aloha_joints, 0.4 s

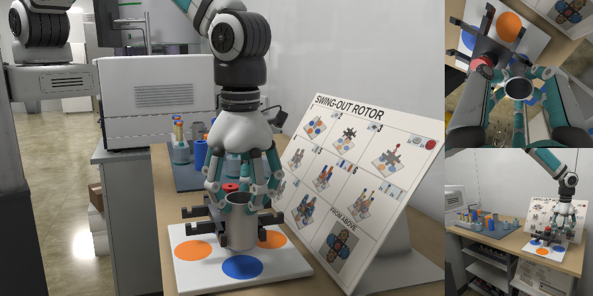R joints 75 57 72 1 52 60, 230 -631 142, 0 2 -100, -72 -70 -1, 47, tips 0 -32 146, 30 -10 146, 18 26 146, -18 26 146, -30 -9 146. Torso joints 839. Base. Camera -87 -1059 376, 53 80 -27, 83 -56 -3
[1.311, 0.988, 1.263, 0.010, 0.905, 1.051, 0.30, 0.000, -0.032, 0.146, 0.030, -0.010, 0.146, 0.018, 0.026, 0.146, -0.018, 0.026, 0.146, -0.030, -0.009, 0.146, 0.839, 0.000, 0.000, 0.000]

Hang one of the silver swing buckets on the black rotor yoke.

[1.312, 1.054, 1.243, 0.011, 0.857, 1.050, 0.31, 0.000, -0.033, 0.146, 0.031, -0.010, 0.146, 0.018, 0.027, 0.146, -0.018, 0.027, 0.146, -0.031, -0.009, 0.146, 0.839, 0.000, 0.000, 0.000]
